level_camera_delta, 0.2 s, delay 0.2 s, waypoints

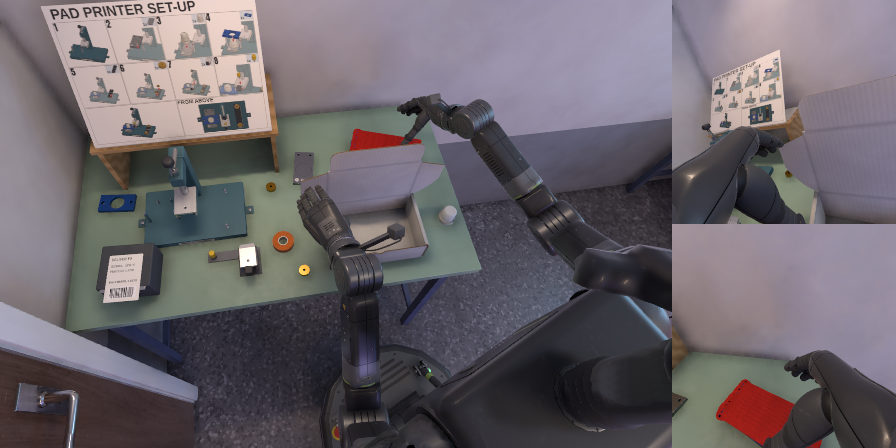R 227 858 747, -57 82 1, 2 0 100, 96, tips 15 -12 123, 21 106 124, 4 106 125, -13 107 122, -28 104 102. L 31 798 443, 4 82 57, 61 44 -66, 96, tips 15 12 123, 21 -106 124, 4 -106 125, -13 -107 122, -28 -104 102. Base. Camera 1004, 5 89 46, 100 -5 0

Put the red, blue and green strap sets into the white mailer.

R482562510500500500500t500500500i500500500m500500500r500500500l500500500 L500500499500500499500 B500499500
